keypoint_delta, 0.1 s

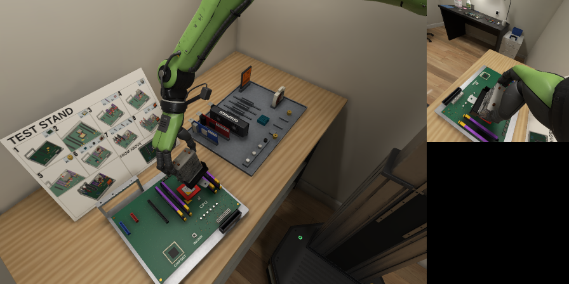R -83 541 372, 28 95 -10, -59 9 -80, 64, tips 14 5 125, 23 85 125, 6 85 125, -10 43 56. Base. Camera 730, 0 78 63, 100 0 0

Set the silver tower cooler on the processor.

R509518493475506498487504526t502527497i499487499m500487498r500499501 B500500500
